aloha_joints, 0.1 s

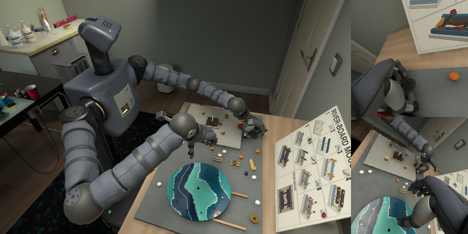R joints 88 52 -68 106 104 -74 -15, 504 -142 185, 0 0 -100, 33 94 0, 69, tips 15 4 125, 21 89 126, 4 89 125, -13 89 121, -28 91 108. L joints 66 21 -62 71 28 -83 74, 719 153 7, 6 -9 -99, -86 -50 0, 24, tips 16 -20 106, 17 -73 107, 6 -44 75, -10 -40 66, -21 -39 59. Torso joints 636. Base. Camera 609 -623 742, -28 72 -64, 95 32 -5
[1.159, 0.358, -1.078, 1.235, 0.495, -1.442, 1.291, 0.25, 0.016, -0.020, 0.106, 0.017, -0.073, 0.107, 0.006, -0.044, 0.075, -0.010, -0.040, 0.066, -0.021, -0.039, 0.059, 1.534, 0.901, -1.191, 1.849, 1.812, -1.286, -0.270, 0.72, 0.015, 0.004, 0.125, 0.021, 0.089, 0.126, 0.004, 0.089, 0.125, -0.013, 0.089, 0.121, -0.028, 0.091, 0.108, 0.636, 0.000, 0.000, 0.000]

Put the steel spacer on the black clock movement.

[1.157, 0.356, -1.080, 1.228, 0.492, -1.437, 1.291, 0.21, 0.016, -0.023, 0.105, 0.017, -0.070, 0.106, 0.006, -0.044, 0.073, -0.010, -0.040, 0.064, -0.021, -0.039, 0.058, 1.534, 0.899, -1.191, 1.845, 1.812, -1.286, -0.272, 0.72, 0.015, 0.004, 0.125, 0.021, 0.089, 0.126, 0.004, 0.089, 0.125, -0.013, 0.089, 0.121, -0.028, 0.090, 0.109, 0.636, 0.000, 0.000, 0.000]
